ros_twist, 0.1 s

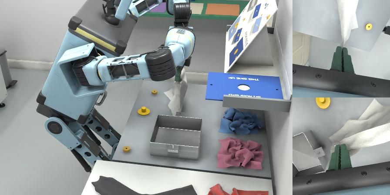R 413 -50 187, -11 3 -99, 18 98 1, 2. L 412 160 217, -1 0 -100, -100 -1 1, 2. Base. Camera 498 -1561 1041, -13 84 -53, 99 13 -2

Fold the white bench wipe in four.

right_twist: {linear: {x: -0.055, y: 0.000, z: 0.060}, angular: {x: 0.00, y: 0.00, z: 0.00}}
right_gripper: {position: 0.004}
left_twist: {linear: {x: -0.060, y: -0.001, z: 0.069}, angular: {x: -0.01, y: -0.02, z: -0.08}}
left_gripper: {position: 0.000}
cmd_vel: {linear: {x: 0.000, y: 0.000}, angular: {z: 0.00}}
